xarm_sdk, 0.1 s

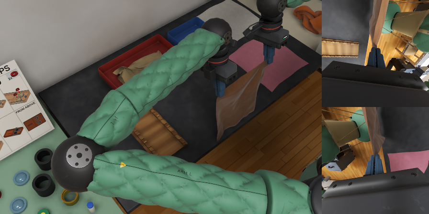R 502 -104 271, -27 0 -96, 96 0 -27, 2. L 502 130 273, -28 0 -96, -96 0 28, 2. Base. Camera 106 683 1091, 46 -37 -81, -62 -78 0
right.set_servo_cartesian([502.3, -103.6, 270.6, -164.2, -0.2, 90.2])
right.set_gripper_position(15)
left.set_servo_cartesian([501.7, 130.3, 273.4, 164.0, 0.0, -89.8])
left.set_gripper_position(14)
base.move(0.0, 0.0, 0.0)

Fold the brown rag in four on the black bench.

right.set_servo_cartesian([513.6, -103.7, 253.2, -164.2, -0.2, 90.2])
right.set_gripper_position(0)
left.set_servo_cartesian([512.5, 129.6, 256.0, 163.9, 0.0, -89.7])
left.set_gripper_position(0)
